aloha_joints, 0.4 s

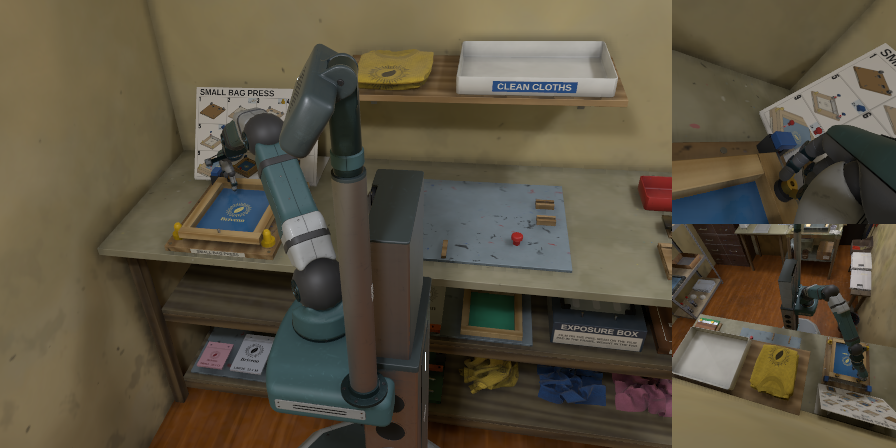R joints 54 42 78 19 0, 492 -560 75, 4 -6 -100, 59 -80 7, 44, tips 15 4 123, 18 83 124, 6 44 75. Torso joints 505. Base. Camera -242 925 1004, 22 -79 -57, -97 -22 -7
[0.936, 0.726, 1.363, 0.338, 0.000, 0.46, 0.015, 0.004, 0.123, 0.018, 0.083, 0.124, 0.006, 0.044, 0.075, 0.505, 0.000, 0.000, 0.000]

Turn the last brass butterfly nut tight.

[0.965, 0.724, 1.365, 0.337, -0.004, 0.51, 0.015, 0.004, 0.123, 0.017, 0.093, 0.124, 0.006, 0.044, 0.076, 0.505, 0.000, 0.000, 0.000]
